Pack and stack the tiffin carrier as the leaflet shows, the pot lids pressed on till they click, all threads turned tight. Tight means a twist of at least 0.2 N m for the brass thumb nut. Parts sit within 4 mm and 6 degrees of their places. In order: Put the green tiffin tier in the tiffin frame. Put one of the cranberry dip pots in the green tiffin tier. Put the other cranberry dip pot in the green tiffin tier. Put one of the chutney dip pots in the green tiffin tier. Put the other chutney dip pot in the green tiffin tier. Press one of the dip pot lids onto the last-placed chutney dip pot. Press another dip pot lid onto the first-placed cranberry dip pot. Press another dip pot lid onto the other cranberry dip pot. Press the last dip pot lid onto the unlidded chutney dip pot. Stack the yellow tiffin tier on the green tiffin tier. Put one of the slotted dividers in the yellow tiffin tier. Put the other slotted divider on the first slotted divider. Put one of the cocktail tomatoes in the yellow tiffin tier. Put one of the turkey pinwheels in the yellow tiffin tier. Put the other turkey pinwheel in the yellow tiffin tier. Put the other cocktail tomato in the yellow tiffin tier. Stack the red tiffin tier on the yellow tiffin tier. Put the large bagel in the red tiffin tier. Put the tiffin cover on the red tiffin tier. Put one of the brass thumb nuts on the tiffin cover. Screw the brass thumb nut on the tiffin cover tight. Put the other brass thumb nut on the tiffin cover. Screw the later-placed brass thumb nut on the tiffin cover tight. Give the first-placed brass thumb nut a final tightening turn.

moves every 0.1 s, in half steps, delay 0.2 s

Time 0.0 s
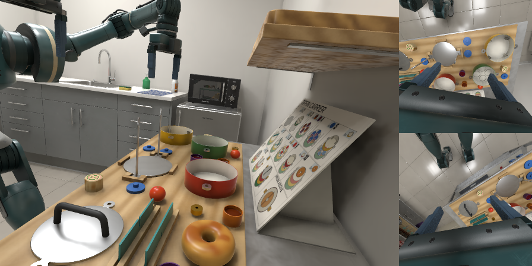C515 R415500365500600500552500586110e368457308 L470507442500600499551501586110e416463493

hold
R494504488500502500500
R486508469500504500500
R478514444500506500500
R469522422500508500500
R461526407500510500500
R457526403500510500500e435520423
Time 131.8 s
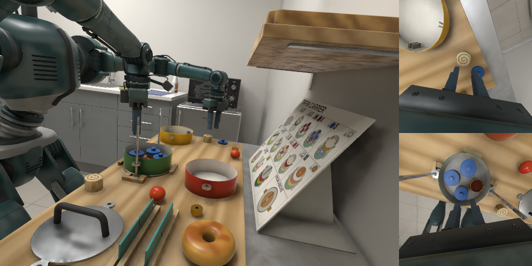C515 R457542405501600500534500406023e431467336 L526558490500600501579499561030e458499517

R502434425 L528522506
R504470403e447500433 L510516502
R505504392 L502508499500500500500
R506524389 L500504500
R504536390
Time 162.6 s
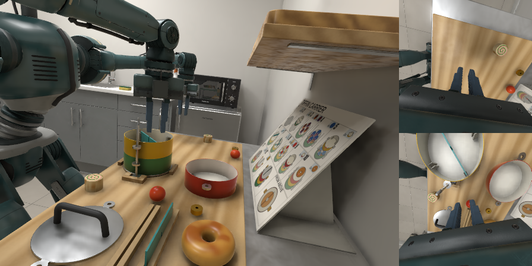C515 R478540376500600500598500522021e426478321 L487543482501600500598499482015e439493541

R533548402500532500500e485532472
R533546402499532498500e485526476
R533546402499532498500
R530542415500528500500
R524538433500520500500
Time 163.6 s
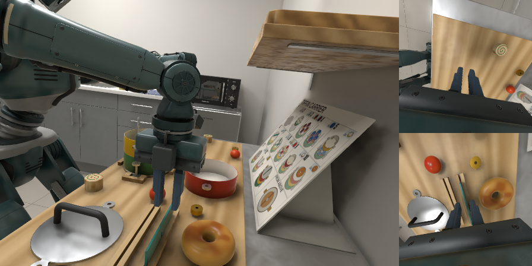C515 R491560337500600500598500479021e422489314 L486543482501600500598499482015e439494541

R498500501
hold
hold
hold
hold
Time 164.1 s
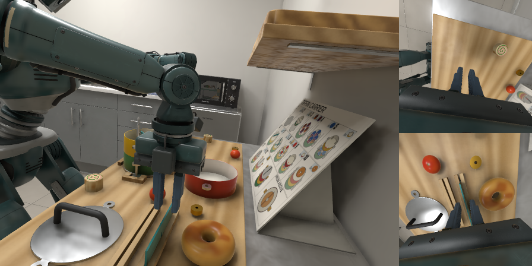C515 R491561338500600499598500480021e422489313 L486543482501600500598499482015e439494541

R498514501503498501500
R498528501503496501500
R497536499502496499500
R500532500
R498524501
R500516500
R500508500
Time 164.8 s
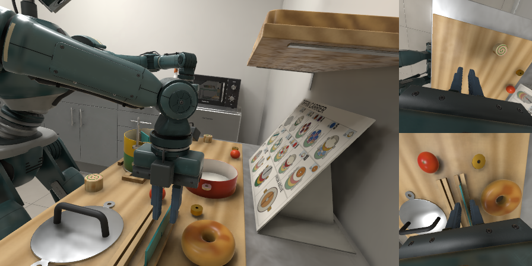C515 R490568338500600501598500482021e422493313 L486543482501600500598499482015e439494541

hold
R500500500
R500500500500500500479
hold
hold
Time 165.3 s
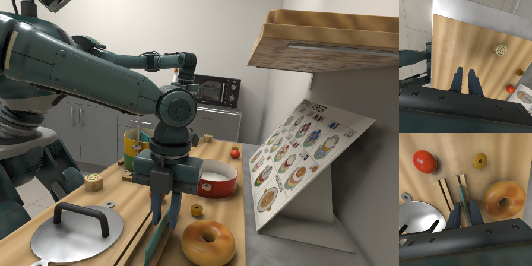C515 R490569338500600501598500482017e423494313 L486543482501600500598499482015e439494541

hold
hold
hold
R500480500
R499456503
R495434521500506500500
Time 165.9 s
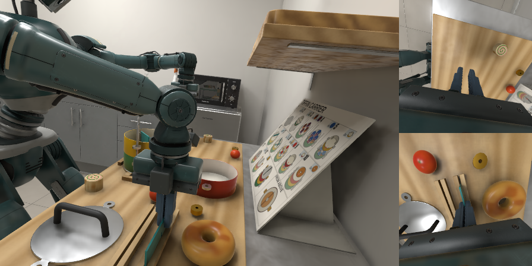C515 R490569338500600501598500482002e422493313 L486543482501600500598499482015e439494541

R488426542501512502500
R482428566501520502500e502454512
R479436581501524502500
R477440586498526501500
R478440588500526500500
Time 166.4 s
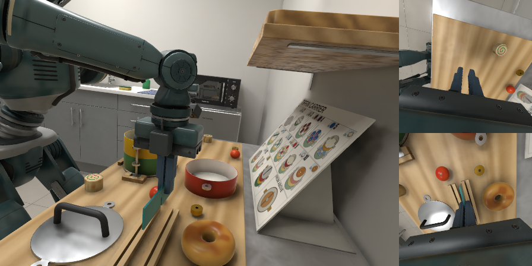C515 R488552348500600501596500472002e422483315 L486543482501600500598499482015e439494541

R476440589500526500500
R476440589501526502500
R476442589501526502500
R478442588501526502500
R478440588500526500500e510454546
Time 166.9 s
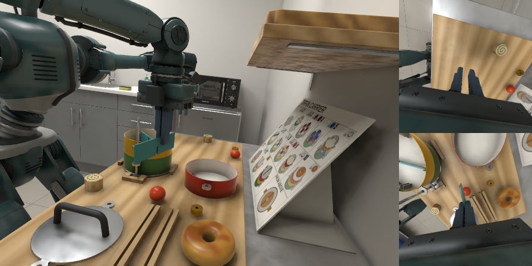C515 R482537370500600501587500450002e426474323 L486543482501600500598499482015e439494541

R476440589500526500500
R474444590500526500500
R476452589501528502500
R478490583501526502500
R481532577502524499500
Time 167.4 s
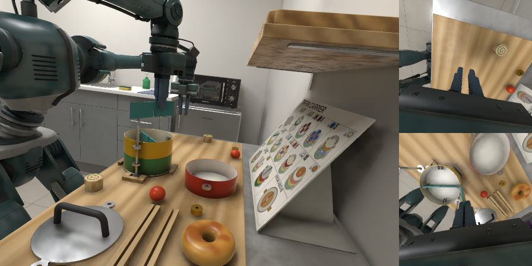C515 R476522394500600500572500431002e429463337 L486543482501600500598499482015e439494541

R483570563500518500500
R489582548500514500500
R491578534502510499500e519520524
R495562521502508499500
R497538511
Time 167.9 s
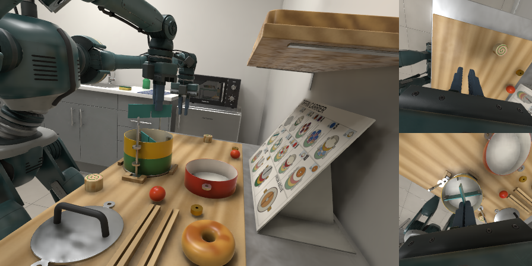C515 R472534410500600500559500419002e435466347 L487543482501600500598499482015e439494541

R499522503
hold
hold
R500500500
hold
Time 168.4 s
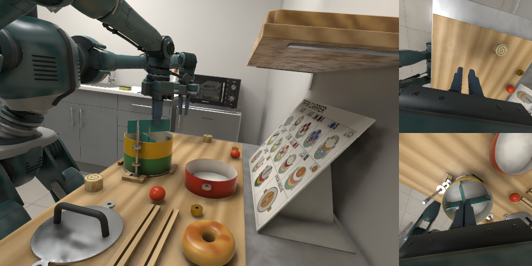C515 R471541412500600501557501418002e436468348 L486543482501600500598499482015e439494541

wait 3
R500512500
R502524499497500499500
R501526497
R500520500
R500516500
R500516500
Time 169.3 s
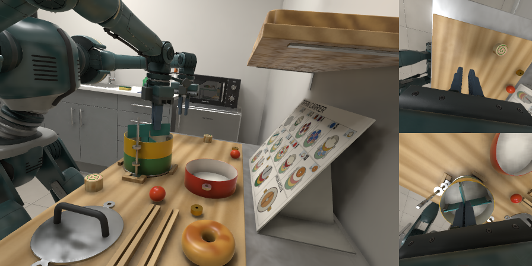C515 R471545412500600500557500418002e437470349 L487543482501600500598499482015e439494541

R500520500
R498524501
R500526500
R500524500
R500520500
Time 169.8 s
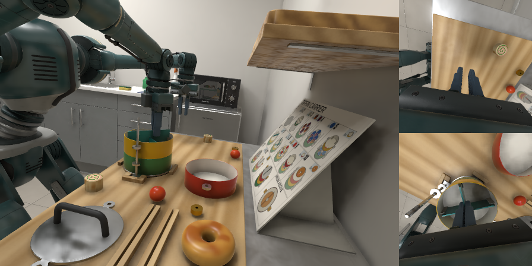C515 R471551412500600500557500418002e439473349 L486543482501600500598499482015e439494541

R500516500
hold
hold
hold
R500502500500500500511
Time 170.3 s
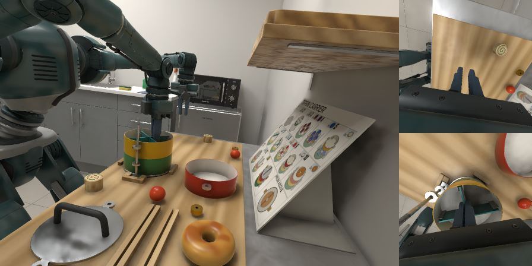C515 R471555412501600500557500418002e439474349 L486543482501600500598499482015e439494541

hold
hold
hold
R500488500
R500468500
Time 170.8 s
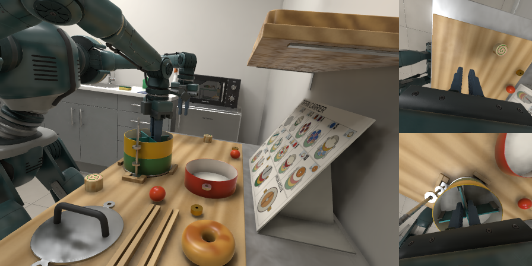C515 R471555412501600500557500418013e439474349 L486543482501600500598499482015e439494541

R502442495500500500536
R503424485
R509436461
R519474427
R526508401e478510435
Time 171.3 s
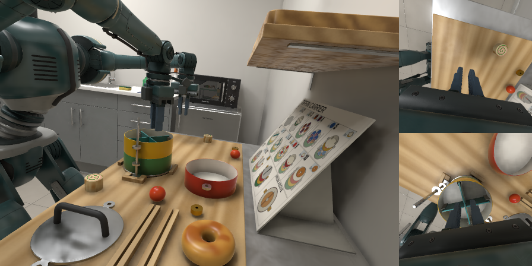C515 R472541409501600500557500418031e436469345 L486543482501600500598499482015e439494541

R527524391e475514434
R527528396
R527538400
R526548406
R524558411
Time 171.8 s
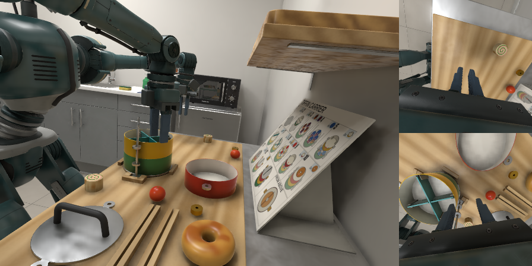C515 R479546383500600500557500418049e430473329 L486543482501600500598499482015e439494541

R520558425
R515552443
R509538466
R505524484
R501514497
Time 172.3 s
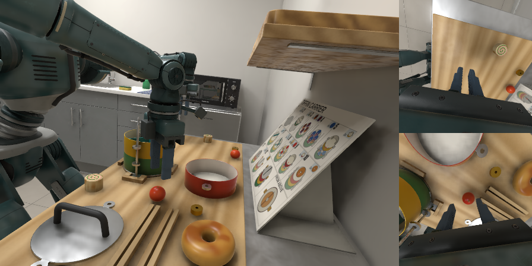C515 R483560365500600500557500418049e427482321 L487543482501600500598499482015e439494541

R500506500
hold
hold
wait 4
R501516502
R501532502500502500500
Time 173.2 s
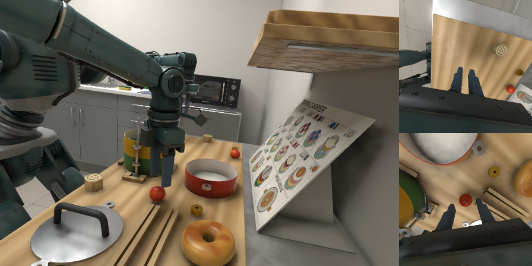C515 R483562365500600500557500418049e427482321 L486543482501600500598499482015e439494541

R500540500
R500536500
R500528500e508508507
R500520500
hold
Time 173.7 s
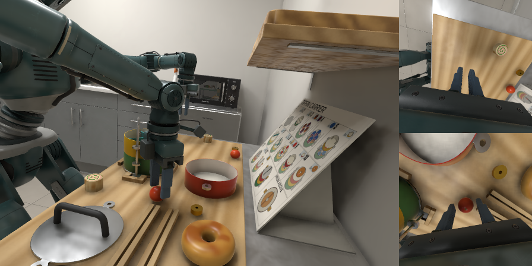C515 R483570365500600500556500417049e429486322 L486543482501600500598499482015e439494541

R500504500
hold
R500500500500500500496
hold
R500500500501500502496
R500500500500500500496
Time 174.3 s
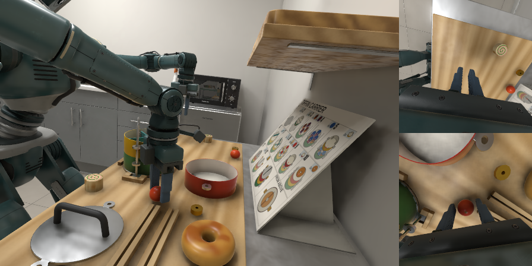C515 R483571365500600500556500417045e429486322 L486543482501600500598499482015e439494541

R500500500500500500496
R500500500500500500496
R500500500500500500496
R500500500500500500496
hold
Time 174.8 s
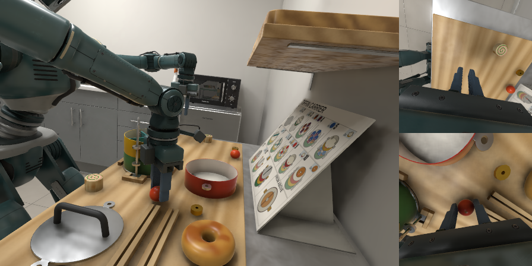C515 R483571365500600500556500417037e429487322 L486543482501600500598499482015e439494541

R500500500500500500496
hold
R500500500500500500496
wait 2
R499478503
R498454510500502500500
R496436531500514500500
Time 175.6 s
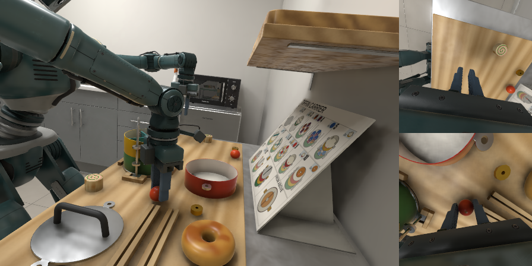C515 R483570365500600500556500417034e429486322 L487543482501600500598499482015e439494541

R493432551500528500500
R492428567500536500500
R490430573501540502500
R490432577501540502500
R491438574501540502500e512456550
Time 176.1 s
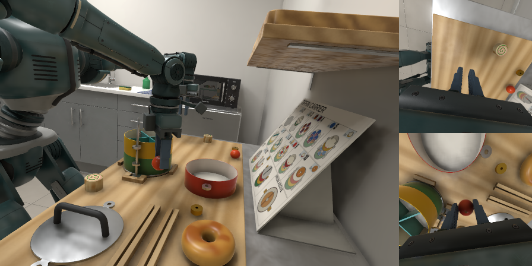C515 R482552378500600500535500406034e430476328 L486543482501600500598499482015e439494541

R491454574500540500500
R491470574500540500500
R490484577500540500500
R490490573500538500500
R493498560500532500500
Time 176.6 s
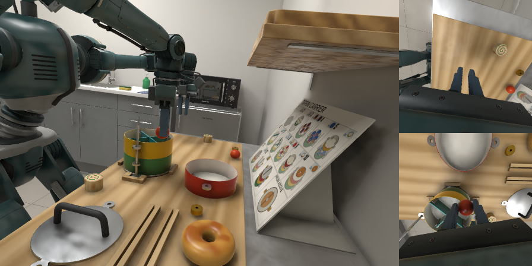C515 R479542398500600500500500400034e434468341 L486543482501600500598499482015e439493541

R495504543500522500500
R499512523501512502500
R499516507
hold
hold
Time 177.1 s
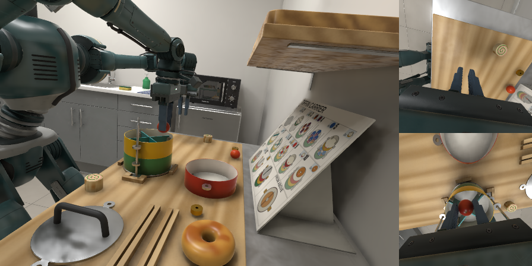C515 R478543407499600500482500402034e437468349 L486543482501600500598499482015e439493541

R500500500
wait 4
R500518500499500498500
R499538498
R499550498499500498500
R500548500
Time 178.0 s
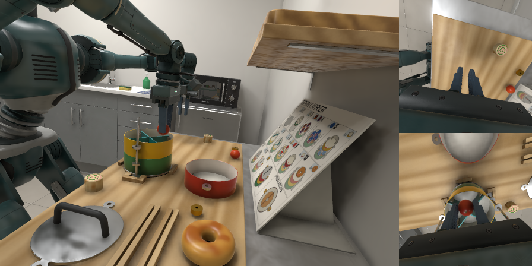C515 R478546407500600500482500402034e437469349 L486543482501600500598499482015e439493541

R500536500
R500526500
R500516500
R500514500
hold
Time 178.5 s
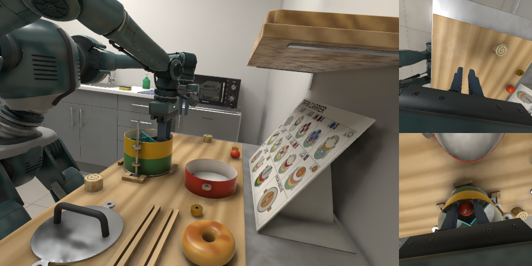C515 R478556407501600500482500402034e439473350 L486543482501600500598499482015e439493541

hold
hold
R500502500500500500510
R500502500500500500507
hold
hold
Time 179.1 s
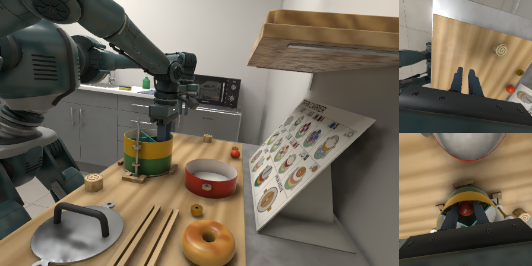C515 R478557407501600500482500402039e439474350 L486543482501600500598499482015e439493541

R500488500
R500468500
R496440497500498500509
R493416495500496500500
R484404481500490500500e467448476
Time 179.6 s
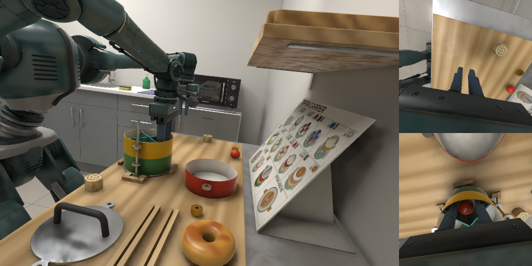C515 R478553407501600500482500402041e438471349 L487543482501600500598499482015e439493541

R468406465500478500500
R455414451500470500500
R446424444500466500500
R445452441498462501500
R444494439498462501500
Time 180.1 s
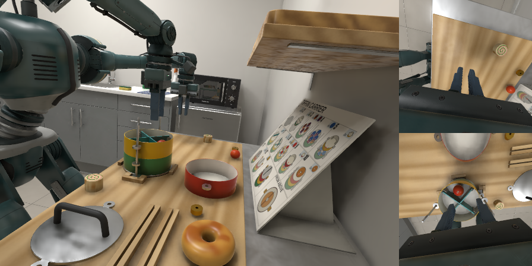C515 R471530399501600500499500400050e427460337 L486543482501600500598499482015e439493541

R446536443499464503500
R448566443499466503500
R450582447498466501500
R450588447500466500500e475540448
R453588448500468500500
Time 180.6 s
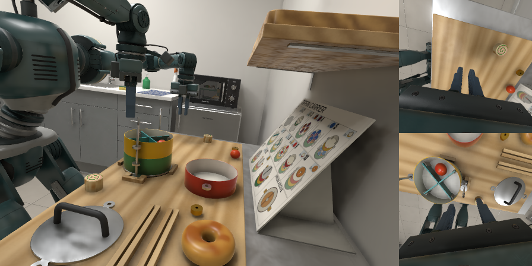C515 R456535385501600500531500405050e418465320 L486543482501600500598499482015e439493541

R453586448500468500500
R460580458500474500500
R476570474500484500500
R489552488
R496532497498498501500
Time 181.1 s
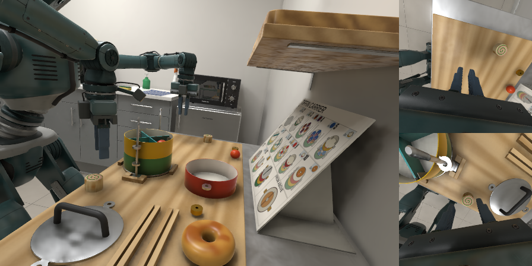C515 R445556373501600501555500417050e413476309 L486543482501600500598499482015e439493541

R500516500
R502506499500500500500
R500502500
hold
hold
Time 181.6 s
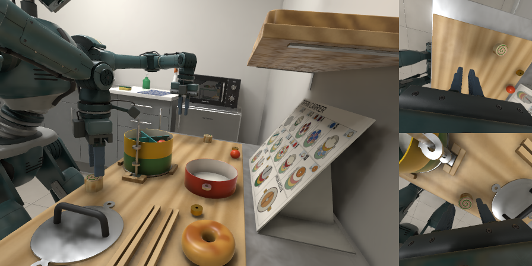C515 R444563372501600500557500418050e414479309 L486543482501600500598499482015e439493541

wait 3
R500512500
R500526500e511506508
R500534500
R501530502
R500522500
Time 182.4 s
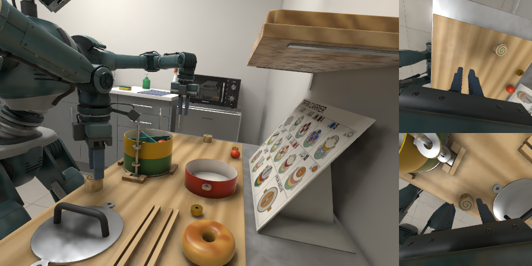C515 R444566372501600500557500418050e416480310 L486543482501600500598499482015e439493541

R500514500
hold
R500502500
hold
R500500500500500500496
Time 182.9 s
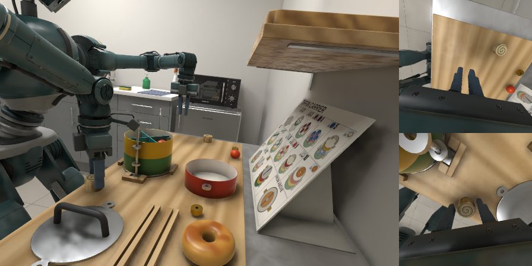C515 R444570372501600500557500418050e417482311 L486543482501600500598499482015e439493541

hold
R500500500500500500496
R500500500500500500496
hold
R500500500500500500496
hold
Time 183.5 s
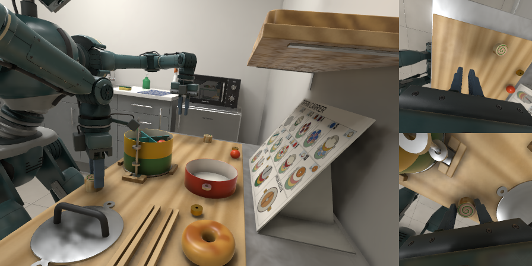C515 R444570372501600500557500418042e417482311 L486543482501600500598499482015e439493541

R500500500500500500496
hold
R500500500500500500496
hold
R500500500500500500506
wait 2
R500478500
R500454500
R503424505500498500500
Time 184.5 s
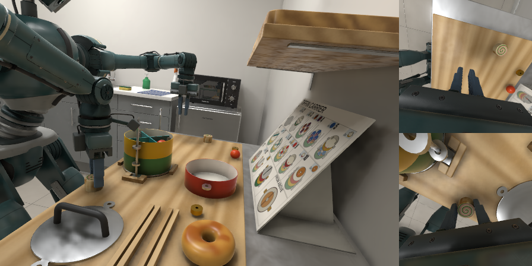C515 R444570372501600500557500418037e416481310 L486543482501600500598499482015e439493541

R505406513498494501500
R513398529498486501500e498448522
R522402547500478500500e512448537
R528406555501474502500e520454544
R528408558501474502500
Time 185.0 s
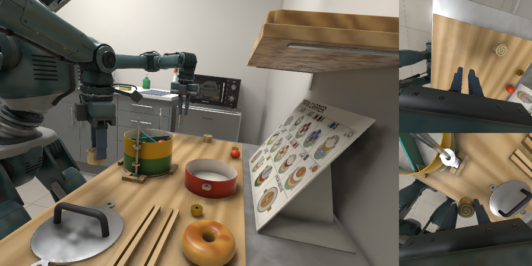C515 R446549376501600500562499422037e414470314 L486543482501600500598499482015e439493541

R529410561500474500500
R531418565500472500500
R538454573500468500500
R540494578500464500500
R543528584500462500500e557512576
